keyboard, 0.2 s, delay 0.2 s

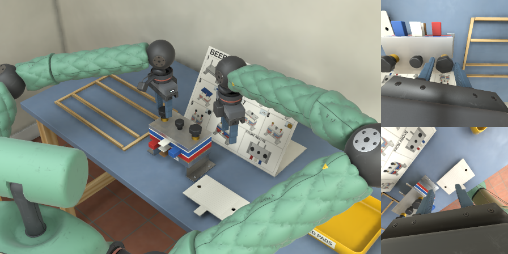R 98 917 1101, 0 100 0, 29 0 -96, 52. L -101 972 1290, 0 100 0, -56 0 83, 47. Camera 1145, -1 63 78, 100 1 0

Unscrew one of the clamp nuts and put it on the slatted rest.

L> x20
